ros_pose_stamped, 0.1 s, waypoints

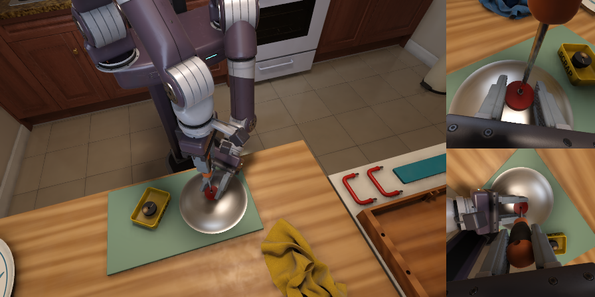R 472 -105 234, 0 1 -100, 72 -69 -1, 32. L 469 -107 70, 44 -73 -51, -86 -52 -1, 40. Base. Camera 768 -190 693, -54 24 -81, 47 88 -5
right_pose: {position: {x: 0.4717, y: -0.1055, z: 0.2342}, orientation: {x: -0.920, y: -0.391, z: -0.001, w: 0.004}}
right_gripper: {position: 0.0323}
left_pose: {position: {x: 0.4690, y: -0.1074, z: 0.0696}, orientation: {x: 0.756, y: -0.430, z: 0.430, w: 0.241}}
left_gripper: {position: 0.0401}
base: {forward: 0.0000, left: 0.0000, turn_left: 0.000}

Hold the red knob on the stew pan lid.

right_pose: {position: {x: 0.4717, y: -0.1055, z: 0.2402}, orientation: {x: -0.892, y: -0.452, z: -0.004, w: 0.002}}
right_gripper: {position: 0.0000}
left_pose: {position: {x: 0.4688, y: -0.1078, z: 0.0687}, orientation: {x: 0.758, y: -0.429, z: 0.428, w: 0.241}}
left_gripper: {position: 0.0302}
base: {forward: -0.0001, left: 0.0006, turn_left: 0.000}
